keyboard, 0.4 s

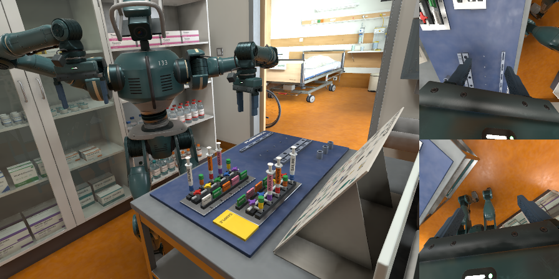R -403 153 770, 0 100 0, -97 0 -24, 110. L 124 251 897, 0 100 -1, -53 1 85, 68. Base. Camera 465, -3 37 93, 100 7 0

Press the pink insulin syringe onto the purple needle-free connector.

L> d4 f8 w5 z12
